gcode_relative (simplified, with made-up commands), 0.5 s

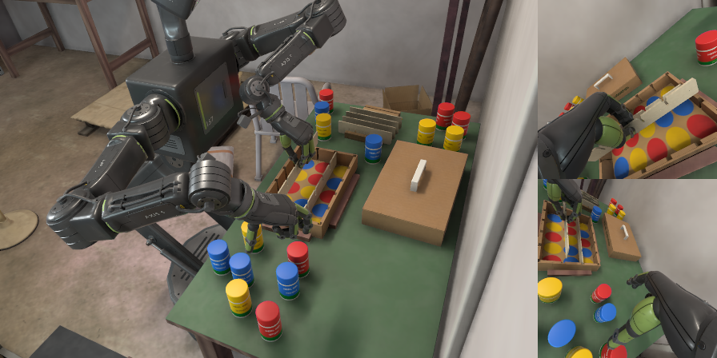R 451 -361 182, 0 0 -100, 65 76 0, 96, tips 15 -12 123, 24 105 124, 6 106 125, -10 40 67, -22 39 60. L 360 -41 104, 7 0 -100, -100 0 -7, 0, tips 15 -39 124, 23 -52 125, 7 -52 125, -10 -43 56, -22 -42 51. Base. Camera 750 -857 821, -39 65 -65, 89 44 -10

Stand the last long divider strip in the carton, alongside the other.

T2 G91 G1 X-3.0 Y-0.4 Z-10.9 A1.5 B-2.9 C-1.2 S0.1
